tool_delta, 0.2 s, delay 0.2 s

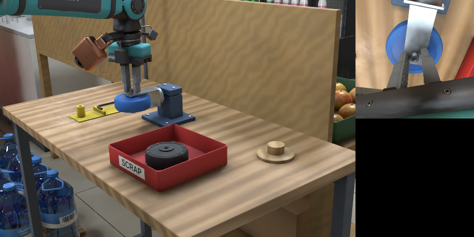R -138 361 1269, 0 100 0, 86 0 -52, 21. Camera 481, -1 34 94, 100 4 0

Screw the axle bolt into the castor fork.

R500500499500500458500
